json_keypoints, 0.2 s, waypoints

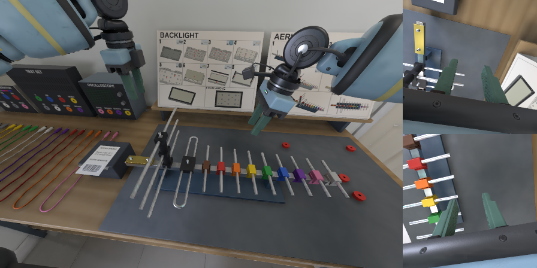R 546 -119 175, 1 24 -97, 100 -1 1, 40. L 590 248 248, 0 -1 -100, 100 -1 1, 40. Base. Camera 210 8 429, 74 7 -67, 10 -99 0
{"right": {"points": [545.3, -147.4, 291.7, 516.5, -119.0, 174.9, 576.4, -119.4, 175.3]}, "left": {"points": [589.3, 249.5, 367.5, 619.8, 248.1, 247.7, 559.9, 248.7, 247.4]}, "base": [0.0, 0.0, 0.000]}

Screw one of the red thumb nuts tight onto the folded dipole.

{"right": {"points": [570.6, -186.4, 269.4, 541.1, -171.4, 150.3, 601.0, -171.8, 150.4]}, "left": {"points": [589.3, 249.5, 366.6, 619.6, 248.1, 246.8, 559.8, 248.7, 246.5]}}
